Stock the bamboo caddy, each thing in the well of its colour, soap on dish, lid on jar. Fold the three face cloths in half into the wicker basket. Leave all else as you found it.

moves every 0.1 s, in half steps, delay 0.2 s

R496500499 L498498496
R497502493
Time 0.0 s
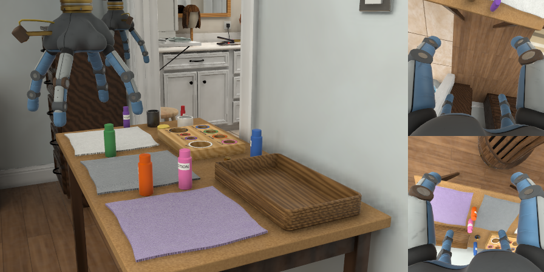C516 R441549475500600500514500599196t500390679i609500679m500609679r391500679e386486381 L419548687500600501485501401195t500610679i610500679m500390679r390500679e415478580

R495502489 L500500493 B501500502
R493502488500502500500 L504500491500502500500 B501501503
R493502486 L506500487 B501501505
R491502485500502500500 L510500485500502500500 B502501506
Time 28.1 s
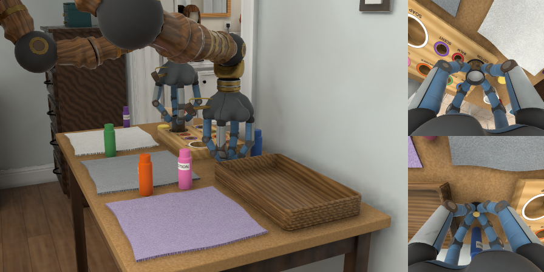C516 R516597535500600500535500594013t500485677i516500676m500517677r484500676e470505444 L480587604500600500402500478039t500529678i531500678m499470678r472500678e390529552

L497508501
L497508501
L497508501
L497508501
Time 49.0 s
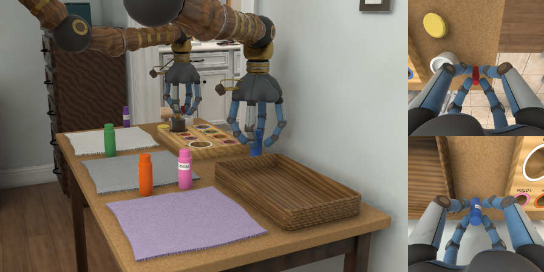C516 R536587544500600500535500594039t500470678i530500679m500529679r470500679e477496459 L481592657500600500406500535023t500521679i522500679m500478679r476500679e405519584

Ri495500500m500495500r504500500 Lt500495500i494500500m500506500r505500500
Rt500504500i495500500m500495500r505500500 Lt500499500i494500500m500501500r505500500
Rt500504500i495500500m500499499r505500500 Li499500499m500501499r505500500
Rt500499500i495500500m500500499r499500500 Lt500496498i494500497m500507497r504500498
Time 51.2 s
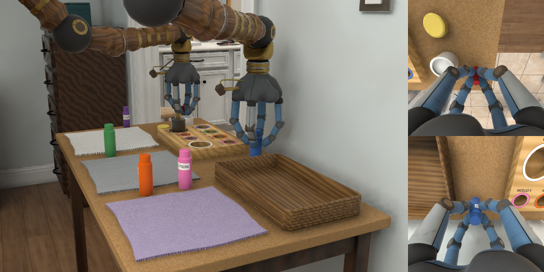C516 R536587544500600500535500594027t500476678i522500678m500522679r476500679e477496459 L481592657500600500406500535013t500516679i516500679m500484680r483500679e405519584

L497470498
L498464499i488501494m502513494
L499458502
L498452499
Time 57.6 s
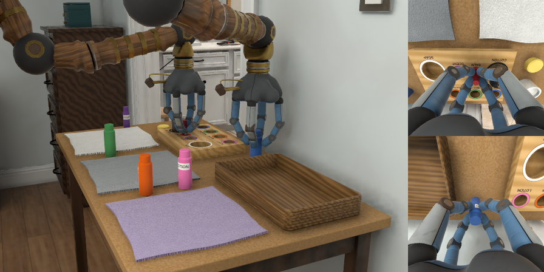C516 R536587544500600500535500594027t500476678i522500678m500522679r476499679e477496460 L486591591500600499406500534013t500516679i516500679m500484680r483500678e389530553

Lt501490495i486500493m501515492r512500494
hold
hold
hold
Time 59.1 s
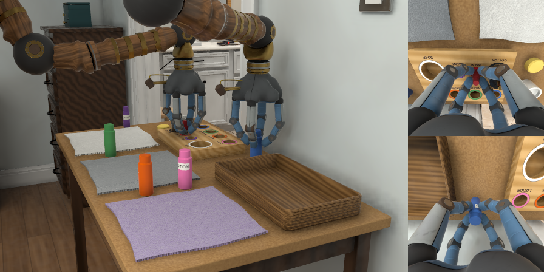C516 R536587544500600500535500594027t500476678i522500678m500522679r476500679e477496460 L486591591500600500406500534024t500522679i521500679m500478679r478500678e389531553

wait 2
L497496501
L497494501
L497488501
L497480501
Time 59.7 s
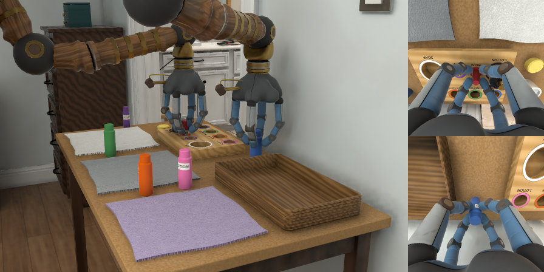C516 R536587544500600500535500594027t500476678i522500678m500522679r476500679e477496460 L486590591500600500406500534028t500524679i524500679m500476679r476500679e389530553

R497496501 L497472501
R497494501 L497466501
R497488501 L497458501
R497482501 L496452502
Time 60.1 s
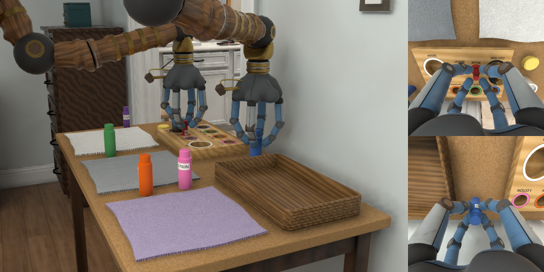C516 R536587544500600500535500594027t500476678i522500678m500522679r476500679e478496460 L486584591500600500406500534028t500524679i524500679m500476679r476500679e389530553

R497474501 L492446504
R496468502 L489444510
R496462502t501509496i491500496m500485492r511500495 L478450519
R495458504t501510495i489500495m501484491r512500494 L468460531
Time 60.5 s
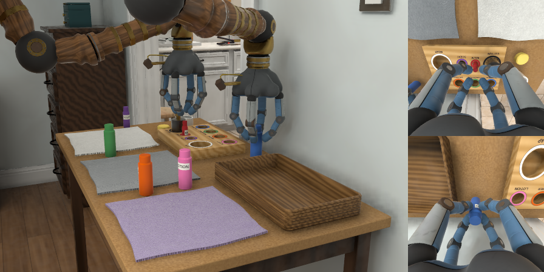C516 R536582544500600500535500594027t500476678i522500678m500522679r476500679e478495458 L485573592500600500406501535028t500524679i524500679m500476679r476500679e391529552

R491456513t501511494i488500494m501482490r514500493 L458476539e496504509
R484458525t501511495 L453488543t500503500i503500500m500496500r497500500
R478472538t501511495m500483491 L452496545t500508500i508500500m500492500r492500500
R474484547t501511495r513499494e505488539 L450500546e492504502
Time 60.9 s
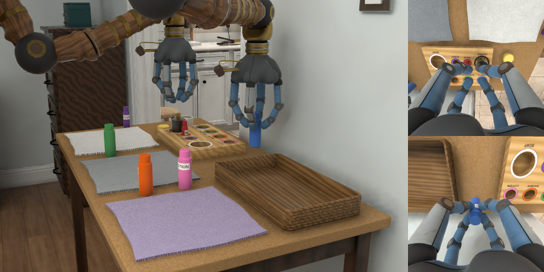C516 R534573547500600500535500594026t500476678i522499678m501522678r476500678e480492458 L477567600501600500406501534029t500525679i524500679m500476679r476500679e388531555

R470492552e505490544 L450500546e498498484
R472496551t501511494i488501494e502494544 L453498543e502496482
R472498551t501511494 L453498543e504496486
R472496551t501511494 L451500542e504496491
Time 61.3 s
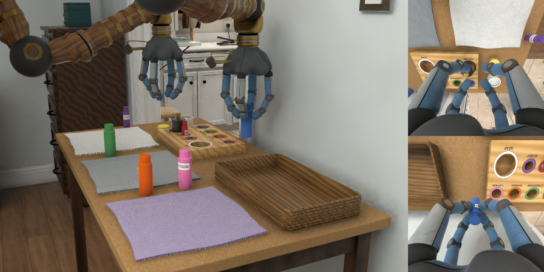C516 R529572558500600500535500594026t500476679i522499678m501522678r476499679e480491466 L466567610501600499406501534044t500532679i531500679m500469679r468500679e385532553

R472496551t501511494 L450500544e504496493
R472498551t501511495 L452498545e507496497
R470498552t501511495 L453498543e507496500
R472498551t501511494 L453500543e506498502
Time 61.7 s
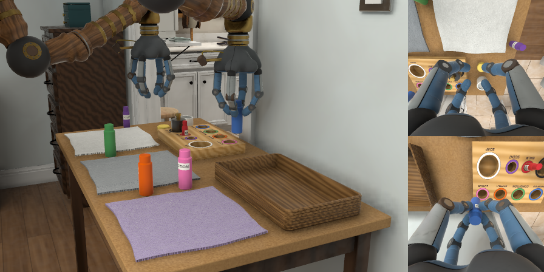C516 R523572569500600500535500594026t500476678i522500678m501522678r476499679e480490475 L456567620501600499406501534044t500532679i532500679m500468679r468500679e385532552

R472496551t501511494 L453500543502500501500e508498503
R470498550t501511494 L452498545e508498505
R470498550t501511494 L453498543e509496508
R472498551t501511494 L453498543e507496512
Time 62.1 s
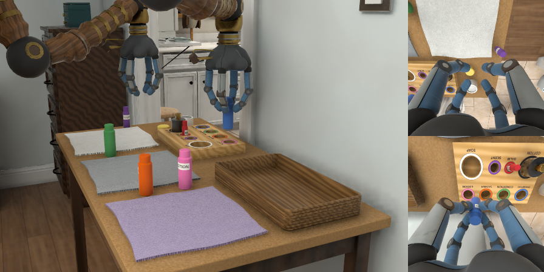C516 R517572581500600500535500594026t500476678i522500678m501522678r476499679e478489484 L446567629501600499406501535044t500532679i532500679m500468679r468500679e385533552

R472498551t501511494 L454502541e505500515
R472498551t501511495 L455506540e502502516
R473496549t501511495 L462514532e507498507
R471496548t501511495 L469522525e511494498
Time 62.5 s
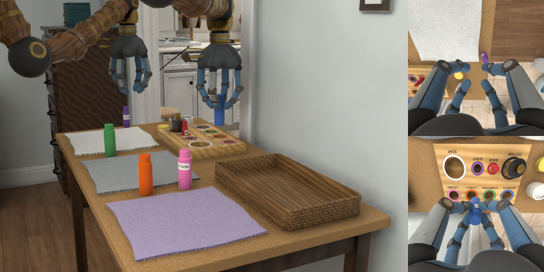C516 R511572592500600500535500594026t500476678i522500678m501522678r476499679e476488495 L436568639500600499406501535044t500532679i532500679m500468679r468500679e384533555

R471498548t501511494 L482530512e505496496
R474498547t501511494 L493532503e497502498
R475496546t501511494 L497526498e494504498
R474498543t501511495 L497518498
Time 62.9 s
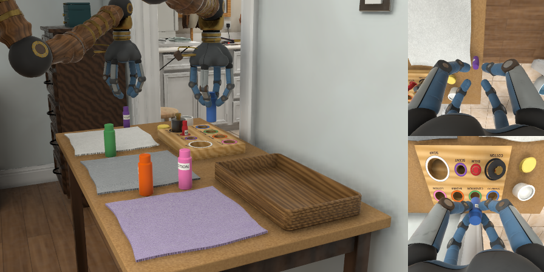C516 R505572603500600500535500594026t500476678i522500678m501522678r476499679e472485505 L432574643500600499406500535044t500532679i532500679m500468679r468500679e384533554

R475502538t501511495 L499510497
R478506533t501511495m499483491 L499506497
R485512523t501511494
R491518513t501511494
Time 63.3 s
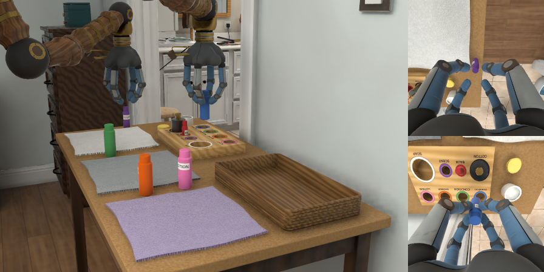C516 R500573613500600499535501594026t500476679i522500678m501522678r476499679e468484515 L432578643500600500406500535044t500532679i532500679m500468679r468500679e383534554

R495518504t501511494m500483491
R497514498t501511494
R498508496t501511495
R499502497t501511495
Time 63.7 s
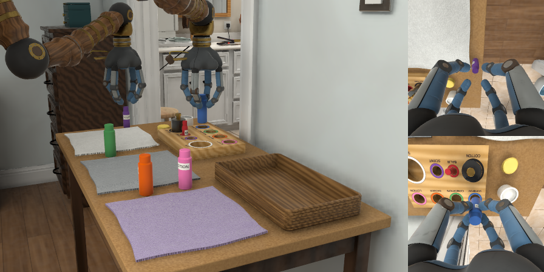C516 R499577615500600500535500594026t500476678i522500678m500522678r476499679e465484518 L432578643500600500406500535044t500532679i532500679m500468679r468500679e383534554

R499500497t501511495
Rt501511494
Rt501511494
Rt501511494i489500495
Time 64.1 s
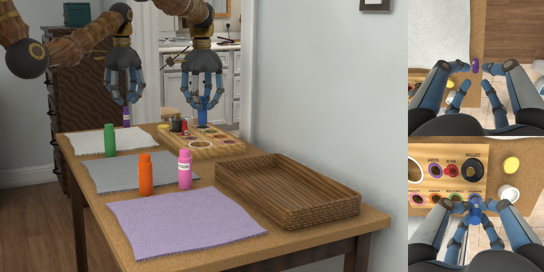C516 R499578615500600500535500594026t500476679i522500678m500522678r476499679e464485519 L432578643500600500406500535044t500532679i532500679m500468679r468500679e383534554

Rt501511494
Rt501511494
R499496494t501511494
R500496493t501511495 L499498494
Rt501511495
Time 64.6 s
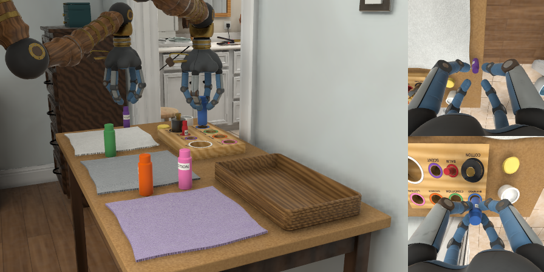C516 R499578615500600500535500594026t500476678i522500679m500522678r476499679e465485518 L432578643500600500406500535044t500532679i532500679m500468679r468500679e383534554

Rt501511495
Rt501511494 L499498497
Rt501511494
R498498496t501511494
Rt501511494
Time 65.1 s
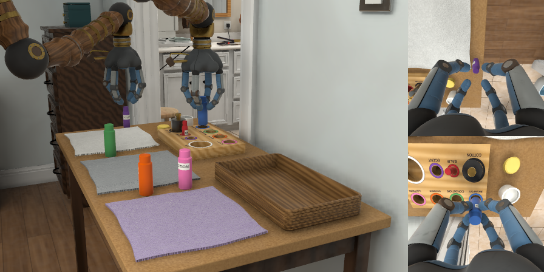C516 R500578614500600500535500594026t500476678i522500679m500522678r476499679e465485518 L432578642500600500406500535044t500532679i532500679m500468679r468500679e383534554

R498500496t501511494
R498502496t501511494
R498504496t501511495
R498506496t501511495
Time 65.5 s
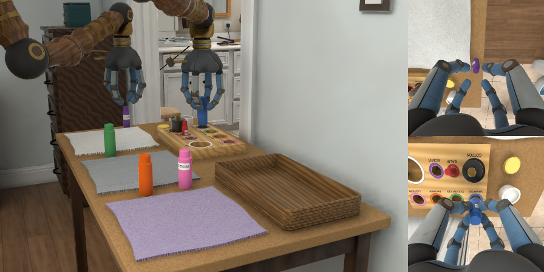C516 R499578614500600500535500594026t500476678i522500679m500522678r476499679e465485518 L432578642500600500406500535044t500532679i532500679m500468679r468500679e383534554

R498508496t501511495
R498508496t501511494
R497508498t501511494
R498508499t501511494
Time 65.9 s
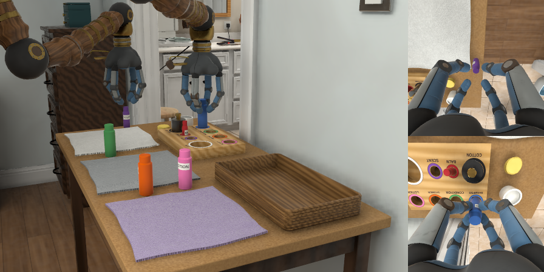C516 R499581614500600500535500594026t500476679i522500679m500522678r476499679e464486518 L432578642500600500406500535044t500532679i532500679m500468679r468500679e383534554

R499508497t501511494
R498506496t501511494
R497506498t501511494
R498506496t501511494
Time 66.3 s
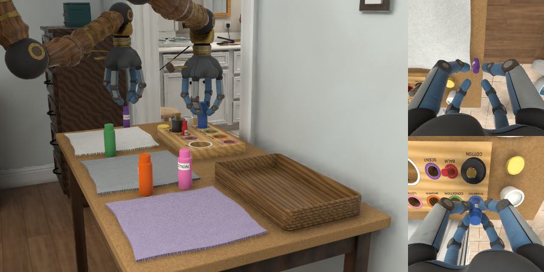C516 R499583614500600500535500594026t500476678i522500679m500522678r476499679e463486519 L432578642500600500406500535044t500532679i532500679m500468679r468500679e383534554

R498508496t501511494
R499508497t501511494
R499506497t501511495
R498504496t501511495
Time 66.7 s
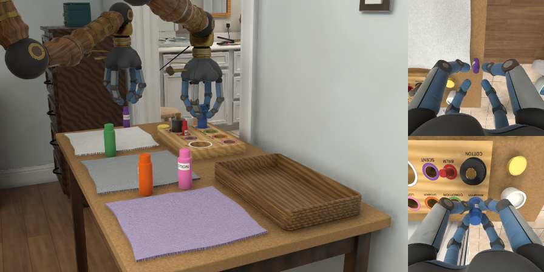C516 R499585614500600500535500594026t500476678i522500679m500522678r476499679e461487521 L432578642500600500406500535044t500532679i532500679m500468679r468500679e383534554

R498504496t501511495
R498496496t501511494r512500494
Rt501511494
Rt501511494
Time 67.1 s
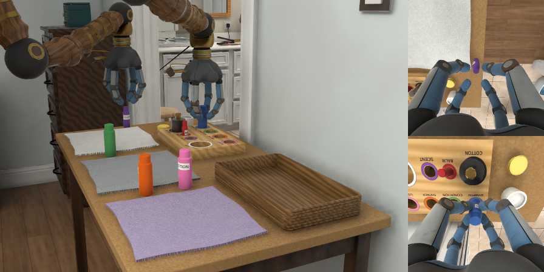C516 R499585614500600500535500594026t500476678i522500679m500522678r476499679e461487521 L432578642500600500406500535044t500532679i532500679m500468679r468500679e383534554

Rt501511495
Rt501511495
Rt501511495
Rt501508496i492501496m500488494r509500496
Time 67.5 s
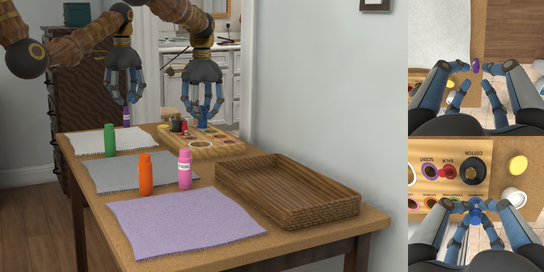C516 R499585614500600500535500594026t500476678i522500679m500522678r476499679e461487520 L432578642500600500406500535044t500532679i532500679m500468679r468500679e383534554

Rt500502499i498500499m500496499r503500499 L499500497
Rt500499500i501500500m500501500r499500500 L499502497
Rt500499500i501500500m500501500r499500500 L499506497
Rt500498500i502500500m500502500r498500500 L497508498
Rt500498499i502500499m500502499r498500499 L497510498
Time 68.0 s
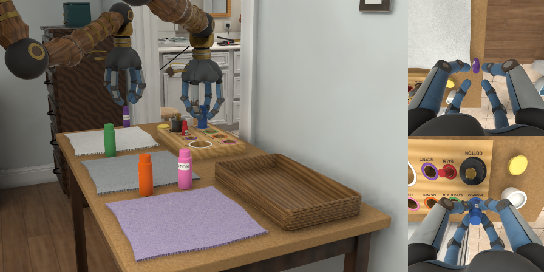C516 R499585614500600500535500594029t500475679i524500679m500523679r475499679e462487520 L432578642500600500406500534044t500532679i532500679m500468679r468500679e383534554

Rt500493500i508500500m500508500r494500500 L499510497
Rt500492500i510500500m500510500r492500500 L499508497
L498508496
L498510496
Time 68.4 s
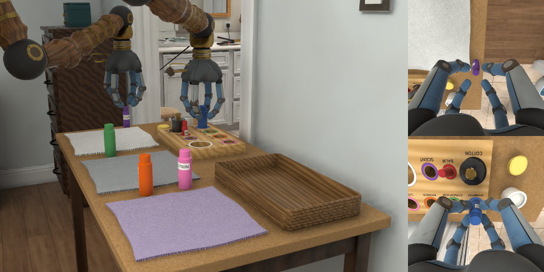C516 R499585614500600500535500594038t500470678i528500678m500527679r471499679e461487520 L432581642500600500406500535044t500532679i532500679m500468679r468500679e381534554

R498498496 L499510497
Rr499501500 L499510497
L499510497
L498508499
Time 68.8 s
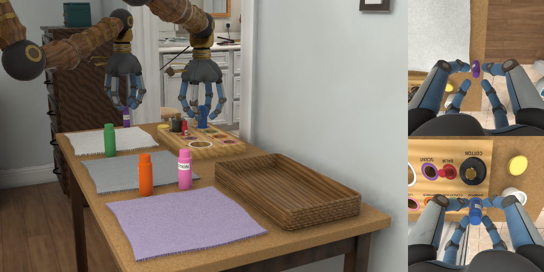C516 R499586614500600500535500594049t500465679i534500679m500534679r466499679e461487520 L432583642500600500406500535044t500532679i532500679m500468679r468500679e380535554

L497508498
L498510496
L499510497
L499508497
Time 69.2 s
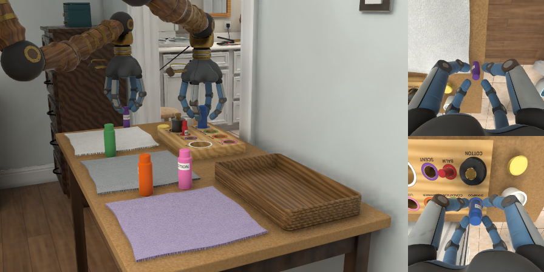C516 R499586614500600500535500594049t500465679i534500679m500534679r465500679e461487520 L432586642500600500406500534044t500532679i532500679m500468679r468500679e379535554

L498508496
L498510496
L499510497e507496497
L499506497
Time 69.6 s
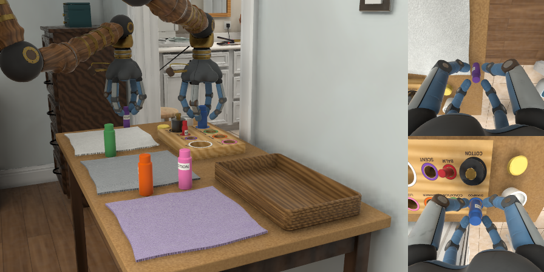C516 R499586614500600500535500594049t500465679i534500679m500534679r465500679e461487520 L432588642500600500406500535044t500532679i532500679m500468679r468500679e378536554

L499502497
hold
hold
Lm500501500
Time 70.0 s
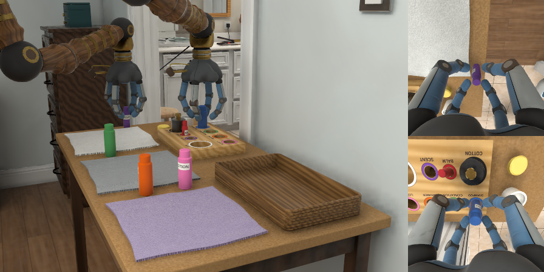C516 R499586614500600500535500594049t500465679i535500679m500534679r465500679e461487520 L432590642500600500406500535044t500532679i532500679m500468679r468500679e379536553

Lt500496500i496500500m500505500r505500500
hold
Lt500496500i495500500m500505500
Lt500496500i495500500m500506500r505500500
Lt500496500i495500500m500505500r505500500
Lt500496500i495500500m500506500r505500500
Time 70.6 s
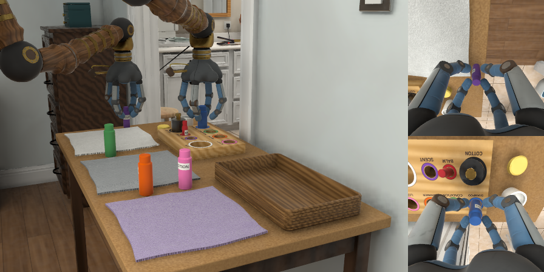C516 R499586614500600500535500594049t500465679i535500679m500534679r465500679e461487520 L432590642500600500406500535035t500528679i528500679m500473679r472500679e379536553

Lt500496500i495500500m500506500r505500500
Lt500496500i495500500m500506500r505500500
Lt500496500i495500500m500506499r505500500
Lt500496500i495500500m500506499r506500500
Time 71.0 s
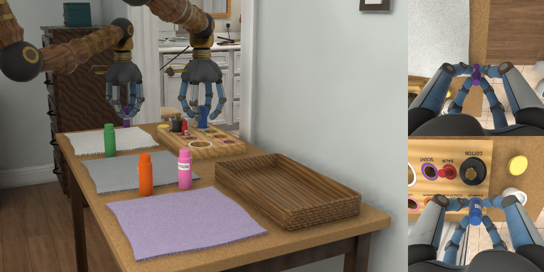C516 R499586614500600500535500594049t500465679i535500679m500534679r465500679e461487520 L432590642500600500406500535024t500523679i522500679m500480679r478500679e379536553

Lt500501500i497500500m500501499r501500500
Lt500496498i494500497m500507496r507500496
Lt500492496i489500493m500513493r512500493
Lt500489495i485500491m500517491r516500491
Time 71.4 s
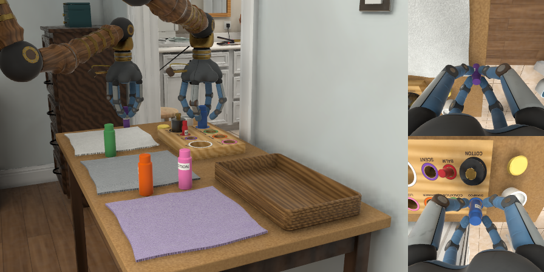C516 R499586614500600500535500594049t500465679i535500679m500534679r465500679e461487520 L432590642500600500406500535020t500522679i519500680m500482680r480500680e379535553

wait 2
Lt500494497i491500495m500510495r511500495
hold
Lt500494496r511500494
Li490500495
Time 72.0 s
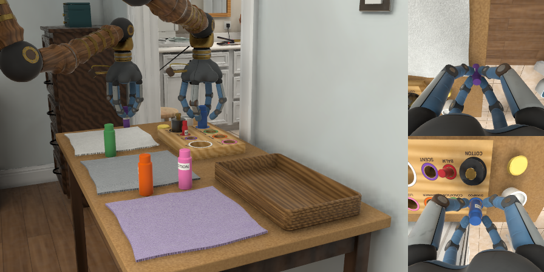C516 R499586614500600500535500594049t500465679i535500679m500534679r465500679e461487520 L432590642500600500406500535018t500520679i518500679m500483679r481500679e379536553

hold
hold
R498494496
R499486497
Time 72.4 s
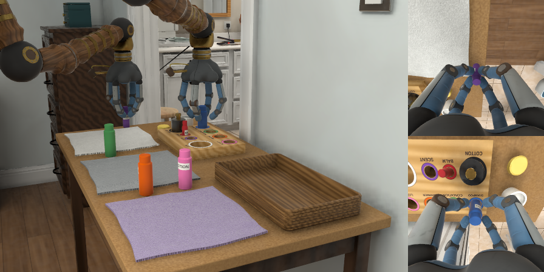C516 R499586614500600500535500594049t500465679i535500679m500534679r465500679e461487520 L432590642500600500406500535018t500521678i519500679m500483679r481500679e379536553

R499478497
R498468496
R498458496
R498448496
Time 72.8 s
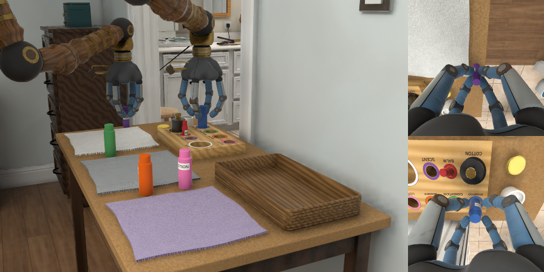C516 R499582614500600500535500594049t500465679i535500679m500534679r465500679e463486519 L432590642500600500406500535018t500521678i519500679m500483679r481500679e379536553

R499440494 L497494498
R497438486 L497488498
R495438471e530488465 L499484497
R495452446 L499476497
